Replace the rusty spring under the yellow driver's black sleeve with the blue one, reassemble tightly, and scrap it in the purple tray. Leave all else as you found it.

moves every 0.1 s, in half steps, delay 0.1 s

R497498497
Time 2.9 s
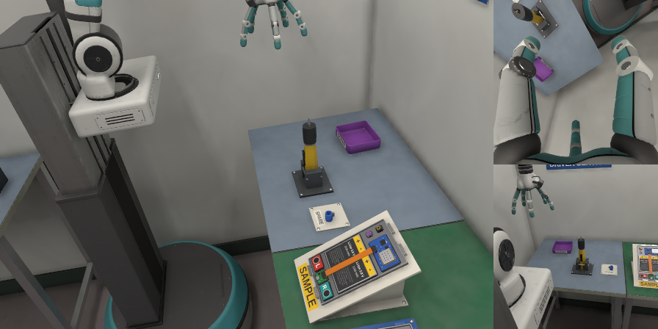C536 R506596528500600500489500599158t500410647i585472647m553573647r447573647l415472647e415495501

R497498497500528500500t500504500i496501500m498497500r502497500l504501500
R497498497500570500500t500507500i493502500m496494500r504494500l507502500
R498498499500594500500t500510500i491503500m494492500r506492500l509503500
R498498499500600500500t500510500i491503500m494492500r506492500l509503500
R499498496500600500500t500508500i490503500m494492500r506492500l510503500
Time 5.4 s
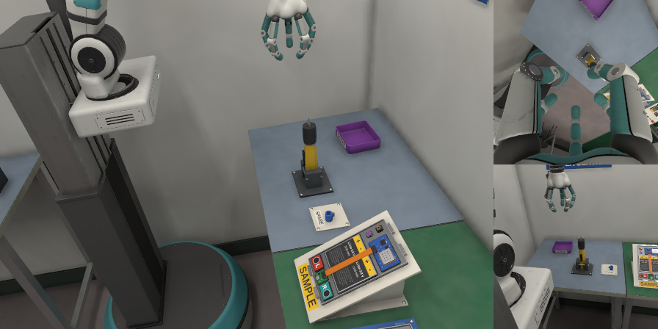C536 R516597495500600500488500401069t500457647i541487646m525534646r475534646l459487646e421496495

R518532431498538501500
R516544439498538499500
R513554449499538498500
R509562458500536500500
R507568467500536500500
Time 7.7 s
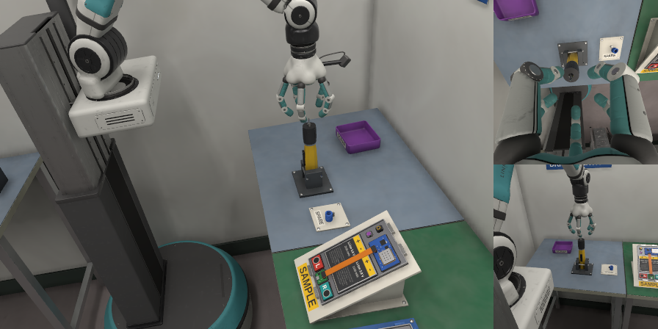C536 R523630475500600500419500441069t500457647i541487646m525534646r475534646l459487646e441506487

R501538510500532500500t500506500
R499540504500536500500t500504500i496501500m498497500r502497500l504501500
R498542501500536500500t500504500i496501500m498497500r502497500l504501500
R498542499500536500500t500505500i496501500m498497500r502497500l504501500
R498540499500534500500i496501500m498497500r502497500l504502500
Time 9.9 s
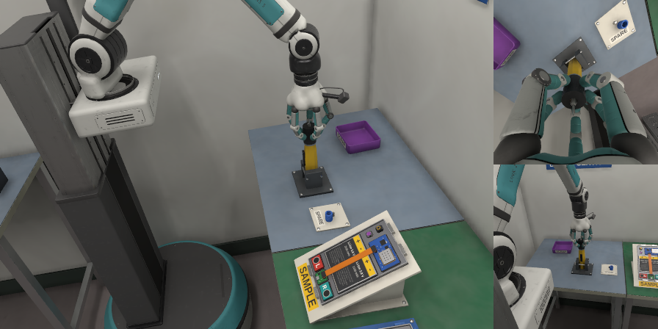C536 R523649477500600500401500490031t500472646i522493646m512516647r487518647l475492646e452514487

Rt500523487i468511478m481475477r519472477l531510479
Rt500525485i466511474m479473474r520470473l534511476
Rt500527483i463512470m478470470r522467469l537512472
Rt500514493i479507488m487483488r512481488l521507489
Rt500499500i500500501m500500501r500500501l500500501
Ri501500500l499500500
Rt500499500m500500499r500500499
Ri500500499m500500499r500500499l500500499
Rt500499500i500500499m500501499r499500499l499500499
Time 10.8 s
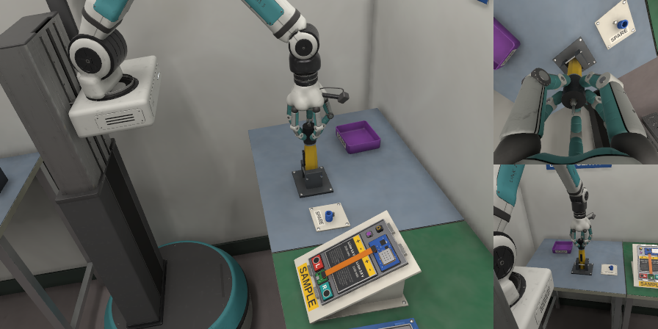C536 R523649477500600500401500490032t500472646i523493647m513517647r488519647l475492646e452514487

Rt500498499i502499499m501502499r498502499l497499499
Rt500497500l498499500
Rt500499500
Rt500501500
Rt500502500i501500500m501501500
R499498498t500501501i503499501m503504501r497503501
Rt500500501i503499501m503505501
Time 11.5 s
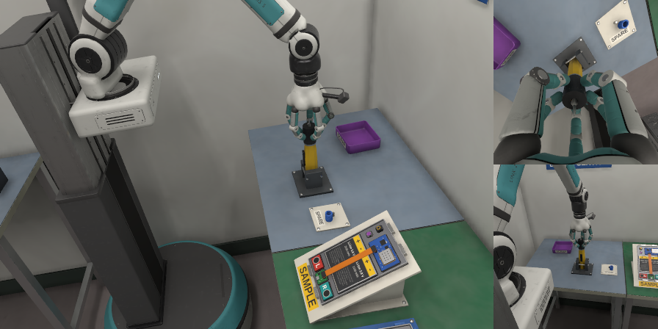C536 R523649477500600500401500490036t500471645i525492646m514519646r486521646l472491646e452514487

Rt500499501i503499501
R500498500
Rr499501500l499500501
Rt500503500i497501500m498497500r502497500l502501501
Rt500505500i495502500m497496500r503496500l504501501
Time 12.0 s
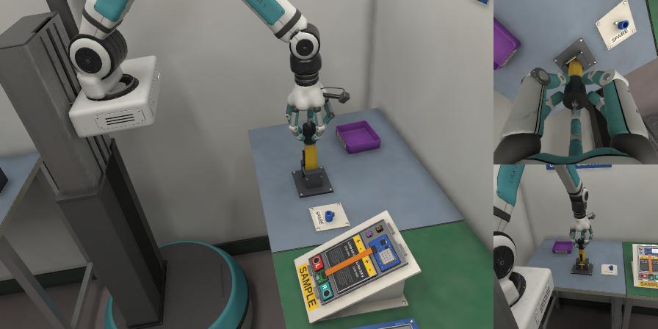C536 R524649477500600500401500490043t500470647i528491647m517524647r483524647l472491646e452514487

R500500500t500505500m497496500r503496500l505501500
Rt500505500i495502500m497496500r503495500l506502500
R498498499t500499500i495501500m497496500r503495500l506502500
Rt500499500i498501500m500499500r500499500l503501500
Rt500512494i485505492m490487491r510486491l516505491
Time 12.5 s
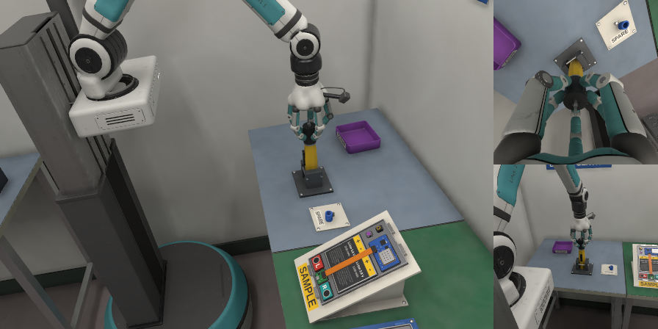C536 R524649477500600500401500490033t500474647i523492647m514519648r486520648l477492648e452514487

Rt500523488i472509481m482476481r518475480l529510480
Rt500522488i471510480m482476480r518475480l529510479
Rt500521488i472509481m482476481
Rt500521488i472509481r519475480l529509480
Rt500522488i471509480m481475480l530509480
Rt500522487i470509479m481475479r519474479l530510479
Rt500523487r520474478l531510478
Rt500523486i469510478m480474478r520473477l532510477
Rt500524485i468510477m479473477r521473476
Rm479473476r521472476l533510476
Rt500525485i467510476m479472476r522472475l533511475
Ri467510475m478472475r522471474l534511474
R498496499500494500500t500526484i466511474m478471474r523471473l535511473
R498494499500482500500t500528482i464511471m476469471r524469470l537511471
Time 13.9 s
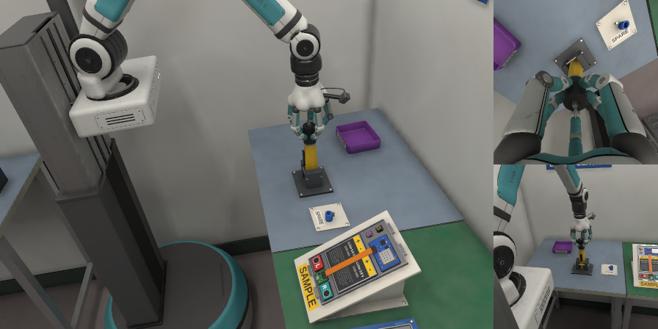C536 R524649477500600500401500490029t500477646i521494646m513517646r487518646l479493646e452515487

R498492499500458500500l537512470
R498492499500426500500i463510471l536514470
R498492499500404500500i463507472m480468471r528472470l536517470
R498492499500398500500i463504472m483466472r531474470l534521470
R498492499500396500500
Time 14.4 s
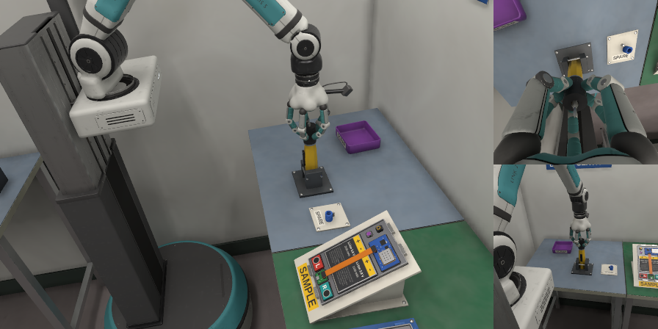C536 R524649477500600500419500442028t500478646i521499645m508520645r482514646l480488646e452515487

R498492499500396500500i463503472m484465471r532474470l534522470
R498492499502398499500
R497492497502398499500
R499492498499398498500m478468471r526472471l534517472
R499492498500398500500
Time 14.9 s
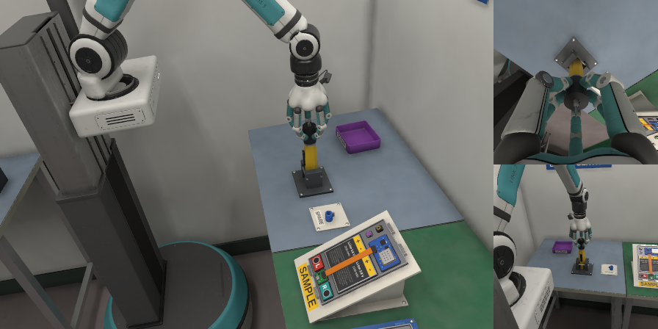C536 R524649477500600500503500400028t500478646i522493646m515517646r489518646l480494646e452514487

R501492498500398500500i461508471m475469471l533514473
R499492498500398500500
R500492500500398500500
R500492500500398500500
R500492500500398500500i461509471l533514473
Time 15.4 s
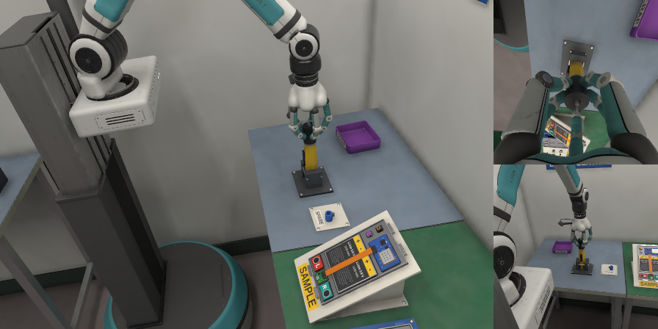C536 R524649477500600500584500446028t500478646i522493646m515517646r489518646l480494646e452514487

R498492501498398501500m474470470
R498492501498398501500
R498492501500400500500
R496492499500400500500
R496492499500398500500i460509470l533513473
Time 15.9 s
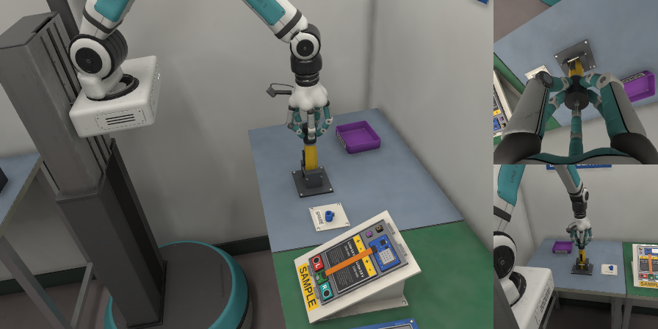C536 R524649477500600500592500539028t500478646i522493646m515517646r489518646l480494646e452514487

R496492499500398500500
R496492499498398501500
R496492499498398499500
R496492499499398498500
R495492497500398500500
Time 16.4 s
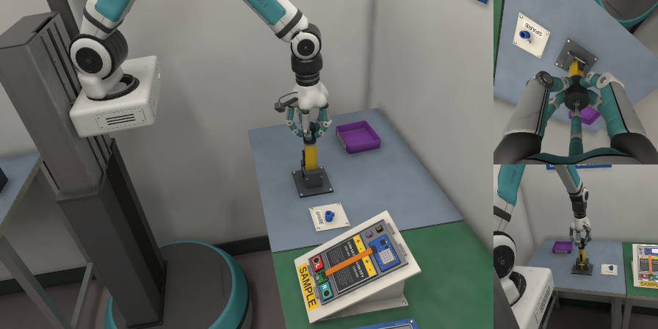C536 R524649477500600500519500598028t500478646i522494646m515518646r489518646l480494646e452514487

R495492497500398500500t500518490i473506484m483480484r516481485l522509486
R495492497500398500500t500503499i495501498m497496498r503496498l504502498
R495492497499398498500t500499500i500499500m501500500r501500500l499500500
R495494497499398498500i500499500r501500500
R497496497500408500500t500500499i500499499m501499499r501500499
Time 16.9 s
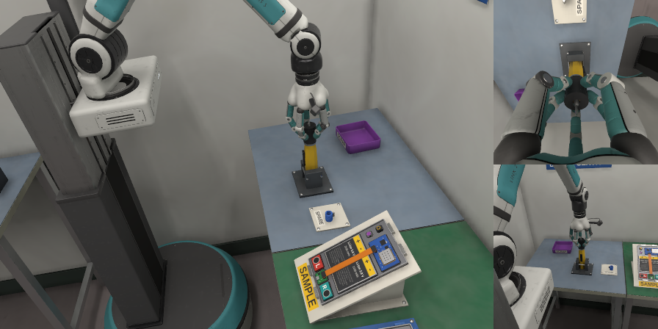C536 R524648478500600500429500571032t500476646i524494647m515519647r486519647l478493647e452514487

R497498497500446500500t500500499i501499500m500500499r501500499l501501499
Rt500496500i504498500m502503500r500502499l498500499
R497498497500498500500t500493500i505498500m503506500r498505499l494498499
Rt500495501m502505500r497505499l493498499
Ri502499500m501503500r497503500
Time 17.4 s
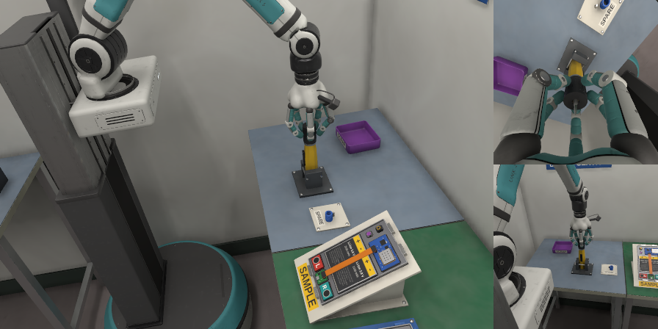C536 R524648477500600500406500534039t500472646i527492646m517522646r485522647l475492646e451514487

R498500501500510500500r498501500l498500500
R498498501500548500500l500500501
R498498501500586500500
R498498499500602500500
R498498499500604500500
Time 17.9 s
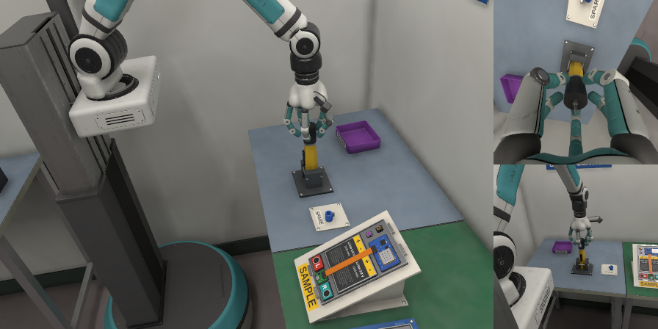C536 R524648477500600500424500564045t500470647i529491646m518524646r482525646l470490647e451514487

R498498499500604500500
R498498501500602500500
R498498501500602500500
R498498499500604500500
R498498499500604500500
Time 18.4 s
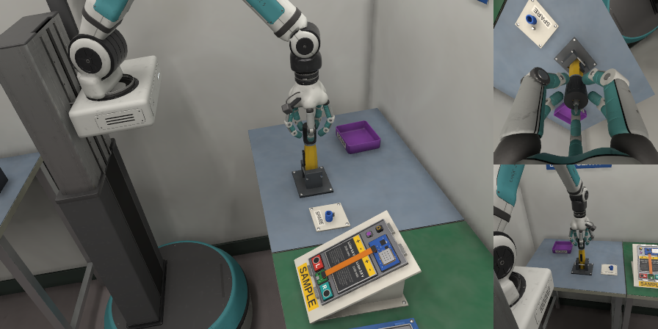C536 R524648477500600500512500599045t500470647i529491646m518524646r482525646l471490647e451514487

R498498499500604500500
R498498499500604500500
R498498499500604500500
R499498498500604500500
R500498500500602500500
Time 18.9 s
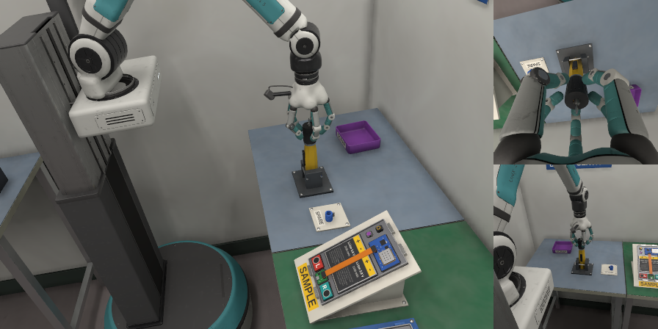C536 R524648477500600500590500544045t500470647i529491646m518524646r482525646l471490647e451514487

R498500501500602500500
R498500499500604500500
R498498499499604498500
R498496499499604498500
R498498499500604500500
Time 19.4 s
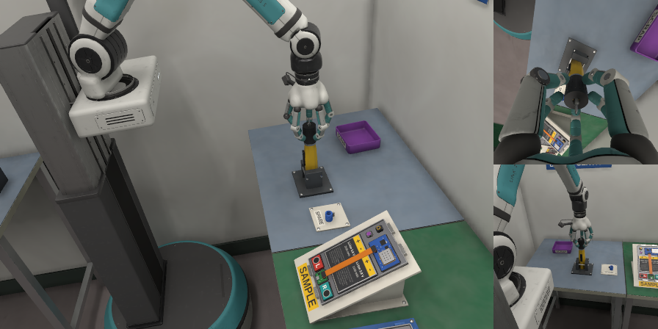C536 R524648477500600500586500449045t500470647i529491646m518524646r482525646l471490647e452514487

R498500499502604499500
R498498501500602500500
R498496499500602500500
R498498499500604500500t500502500i499500500m499499500r500499500l502501500
R498500499500604500500t500505500i496501500m497497500r502497500l505502500
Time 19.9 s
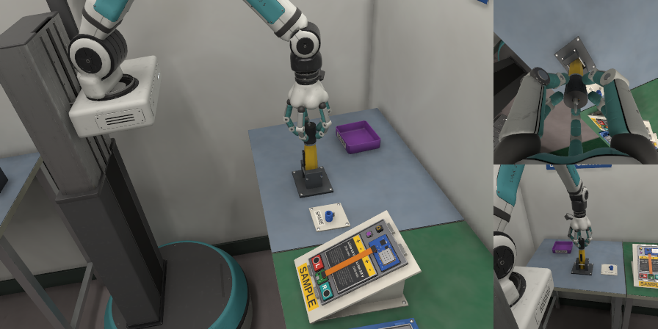C536 R524648477500600500504500400045t500470647i529491646m518524646r482525646l471490647e451514487

R500498500499598498500t500505500
R500498500499560498500t500505500i496501500m497496500r503497500l505502500
R498498499500512500500i496501500r503497500
R498498499500458500500t500501500i499500500m500499500r500499500
R498498499500418500500t500506497i493502497m496494497r504494497l509502496
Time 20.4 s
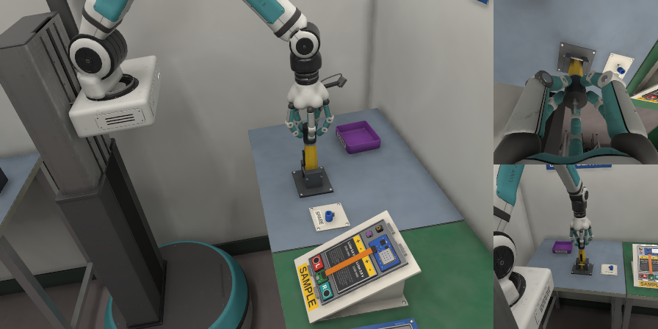C536 R524648477500600500443500418035t500475647i524492646m515521647r485522646l476493647e451514487

R496498499500400500500t500510495i489504494m493490494r507490494l514504493
R498498499500398500500t500510495i488504494m493490494l513505493
R498498499500398500500t500510495i487503494m493491494r506491495l512506493
R497496497500396500500t500510495i486503493m492490494r507490494l513506492
R497496497500396500500t500511495m492489493l514506492
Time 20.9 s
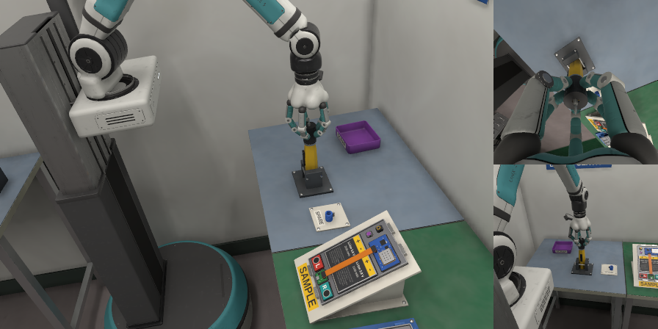C536 R524648478500600500528500404030t500477646i522494645m514518645r486519645l478492646e451514487

R497496497500398500500i485503493r507489494
R497496497500398500500i485503492m492488493l515507492
R497496497500396500500l514507492
R497496497500396500500
R497496497500398500500
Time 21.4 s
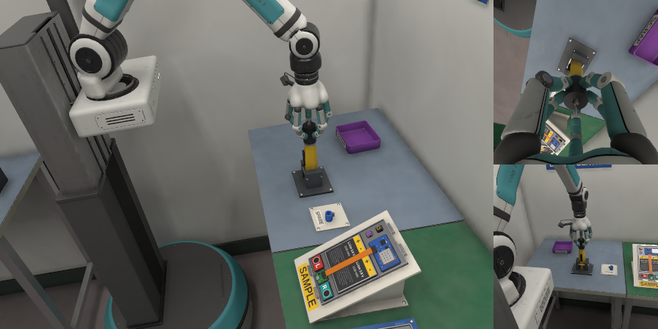C536 R524648478500600500596500471030t500477646i522494645m514518645r487519645l478493646e451514487

R497496497500398500500
R499496496500396500500t500510495i486502493m492489493r506489494l514506493
R499496496498396501500
R498496499498398501500
R498496499500398500500
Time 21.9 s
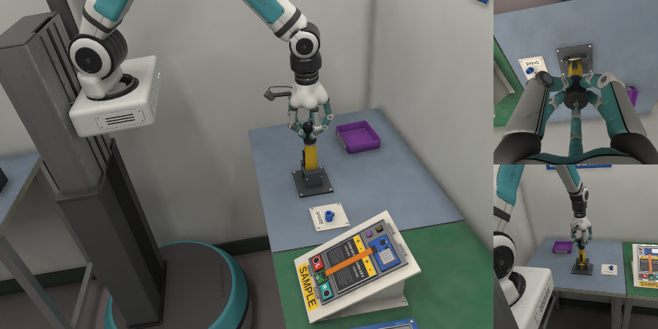C536 R524648477500600500577500564030t500477646i522494645m514519645r487520645l478493646e451514487

R499496496500396500500
R499496496500396500500
R498496499500398500500
R498496499500398500500
R498496499500396500500
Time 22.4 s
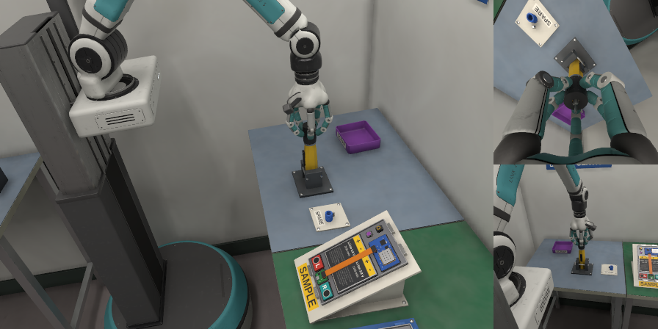C536 R524648477500600500490500599030t500477646i522494645m514519645r487520645l478493646e451514487

R498496499500396500500t500508496i489501495m494490495r505491495l512505494
R497496497500398500500t500503498i495500498m498496498r502496498l505502497
R497496497500398500500t500499500i501500500m500501500r500501500l500501500
R498498499500428500500l499500500
R498498499500470500500m501501500r500501500
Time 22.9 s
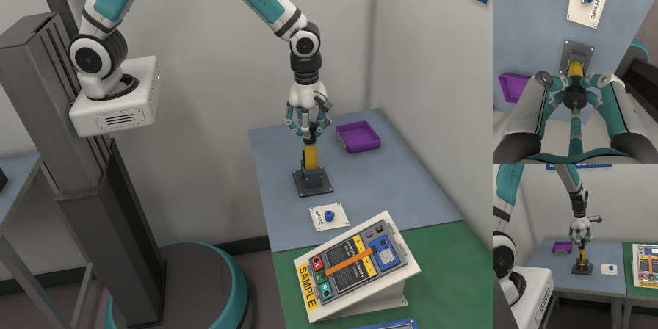C536 R524648477500600500411500546032t500476646i523494645m514519645r485520645l477492646e451514487

Rt500499500i501499500
Rt500498500i502499500m502501500r499502500l498500500
Rt500496500i503498500m502502500r498503500l497500500
R498498499500502500500t500497500i502499500l497500499
R499498498500532500500r499501500
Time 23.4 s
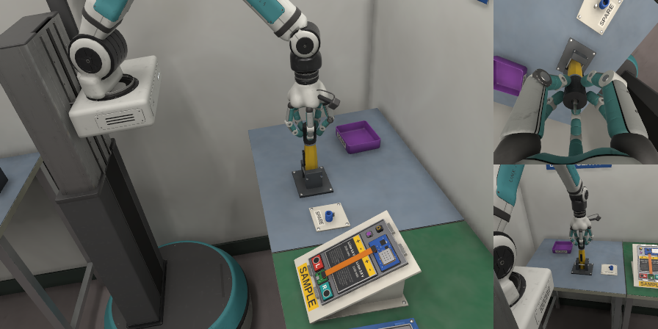C536 R524648477500600500406500534039t500472646i525492645m516521645r484523645l474492647e451514487

R499498498500574500500t500499500i502499501m501502501l498499500
R498498501499598498500t500498500i502499501m501502501r499500501
R498498501499604498500i502499501m502502501r499501501
R498498499500604500500i502499500
R498498499500604500500
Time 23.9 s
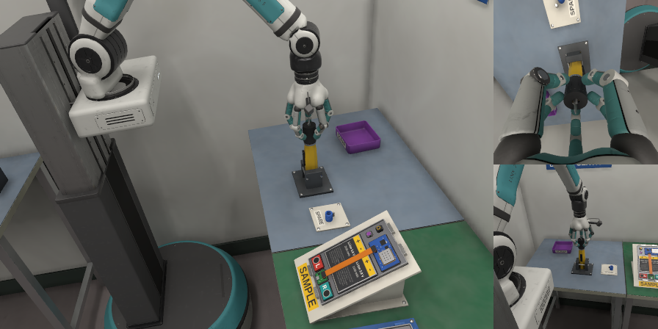C536 R524648477500600500456500590043t500470646i528491646m517524646r483524646l472491646e451514487

R498498499500602500500
R498498501502602499500
R500500500500604500500
R498500499500604500500
R498498499500604500500
